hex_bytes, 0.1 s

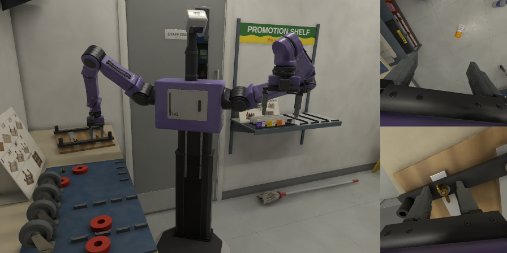R -543 496 1490, 0 100 0, -95 0 -30, 47. L 307 193 873, 0 100 0, 98 0 -21, 94. Base. Camera 550, 0 27 96, 100 -2 0

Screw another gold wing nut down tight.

8007FF7E98008008007A7800800800800800800000800800800
